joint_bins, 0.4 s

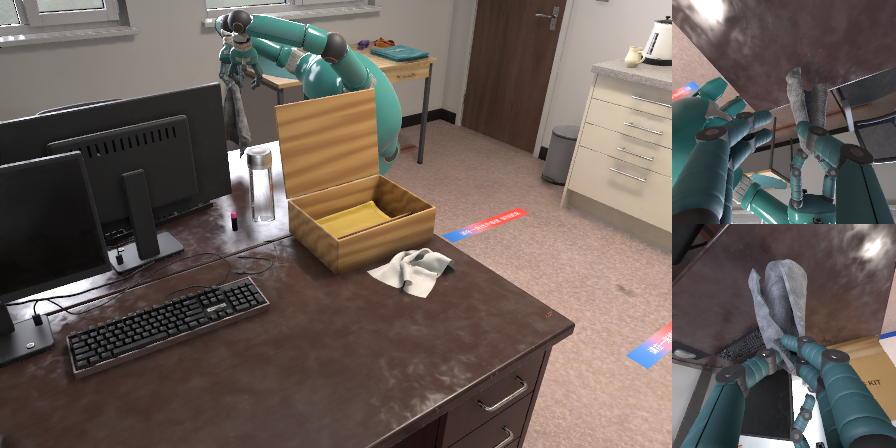R joints 144 59 -77 99 110 -67 -77, 528 32 290, 27 49 -83, -88 48 -1, 0, tips 0 -6 146, 12 5 147, -12 4 148. L joints 159 65 -108 67 -34 100 8, 530 166 330, -18 -34 -92, 88 -48 1, 26, tips 0 22 146, 12 -21 147, -12 -21 146. Torso joints 323. Base. Camera 1264 1796 810, -48 -71 -51, -83 56 1

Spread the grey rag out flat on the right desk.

128 128 128 128 128 128 128 1 128 128 128 128 128 128 128 128 128 128 128 128 128 128 128 128 53 128 128 128 128 128 128 128 128 128 128 128 128 128
